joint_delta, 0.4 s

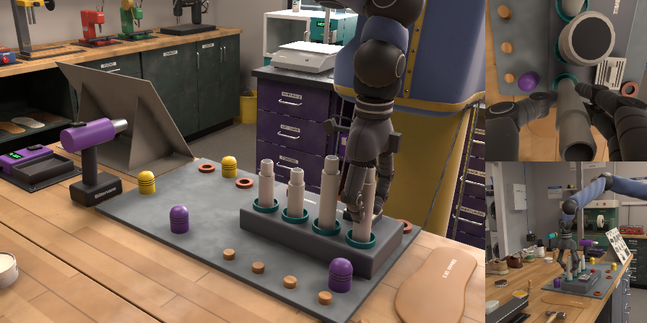R joints 109 -1 -116 89 -65 22 -1, 728 185 1016, -5 -1 -100, -100 -1 5, 21, tips 0 -21 175, 15 22 177, -15 22 177. Torso joints 757. Base. Camera 1459 473 1428, -73 -56 -39, -61 79 0

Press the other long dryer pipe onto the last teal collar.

R498498492499509499502485t500527488i500478491m500477491 T499 B500500500
